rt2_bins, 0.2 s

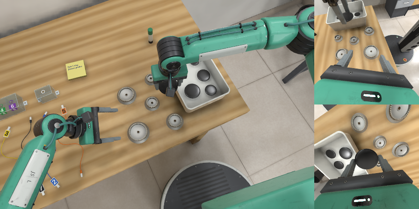R 542 111 915, 0 -1 -100, 12 99 -1, 71. L 452 328 924, 0 -75 -66, -97 17 -20, 84. Camera 221 252 1679, 32 -10 -94, -30 -95 0

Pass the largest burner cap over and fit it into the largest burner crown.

0 107 150 124 129 127 145 102 121 122 117 115 138 149 60
